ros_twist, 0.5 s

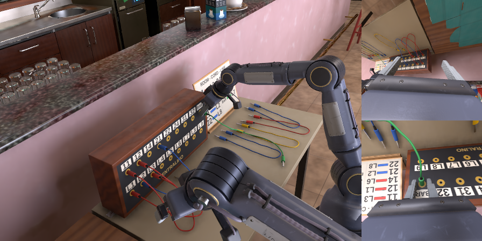R 633 -250 175, 58 0 -82, 0 100 0, 26. L 312 331 326, 53 -28 -80, 47 88 0, 110. Base. Camera 2 719 832, 53 -68 -51, -81 -57 -8

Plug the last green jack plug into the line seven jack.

right_twist: {linear: {x: -0.086, y: -0.010, z: 0.055}, angular: {x: 0.00, y: 0.00, z: 0.20}}
right_gripper: {position: 0.026}
left_twist: {linear: {x: 0.000, y: 0.000, z: 0.000}, angular: {x: 0.00, y: 0.00, z: 0.00}}
left_gripper: {position: 0.110}
cmd_vel: {linear: {x: 0.000, y: 0.000}, angular: {z: 0.000}}
